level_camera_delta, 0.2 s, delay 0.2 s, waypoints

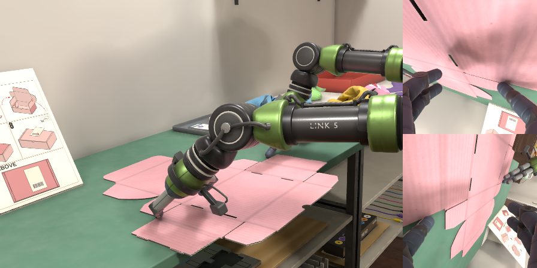R 144 307 1073, -62 55 -55, -19 -79 -58, 104, tips 0 -60 146, 12 61 147, -12 61 147. L -61 340 805, -23 65 72, -80 30 -53, 78, tips 0 48 145, 12 -47 147, -12 -47 147. Base. Camera 1189, -1 26 97, 100 6 0

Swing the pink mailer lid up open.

R498481507492502506522t500478497i500511501m500511501 L515479497500502499501t500500500i500500500m500500500 B500500500
